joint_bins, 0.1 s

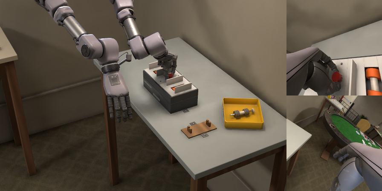R joints 41 -18 26 147 35 -151, 621 44 166, 0 0 -100, 100 0 0, 96, tips 15 -12 123, 26 105 124, 5 106 125, -16 106 122, -40 102 103. L joints 13 -3 55 -28 -96 138, 374 335 102, 0 -1 -100, 67 -74 0, 8, tips 13 -30 124, 22 -62 125, 5 -44 67, -11 -40 59, -27 -38 54. Torso joints 761. Base. Camera 1942 -349 1124, -79 28 -55, 35 94 -2

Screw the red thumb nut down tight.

128 128 127 128 128 128 255 128 128 128 128 128 128 128 128 128 128 128 128 128 128 128 113 127 144 114 153 92 0 128 128 128 128 128 128 128 128 128 128 128 128 128 128 128 128 128 128 128
